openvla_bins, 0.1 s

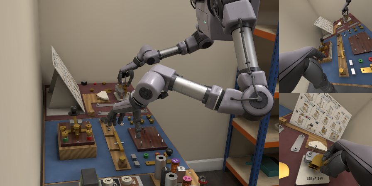R -83 -52 1986, -11 94 31, -98 -14 10, 14, tips 15 31 124, 22 60 126, 5 59 125, -12 42 58, -28 39 53. L -43 124 1208, -8 92 38, 66 33 -67, 96, tips 15 12 123, 26 -105 124, 5 -106 125, -16 -106 122, -40 -102 103. Base. Camera 721, 5 -94 -34

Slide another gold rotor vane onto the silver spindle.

128 129 128 128 128 128 0 128 131 127 128 126 128 128 126 127 128 128 127 128 128 128 128 128 128 128 128 128 255 128 128 128 128 128 128 128 128 128 128 128 128 128 128 128 128 128 128
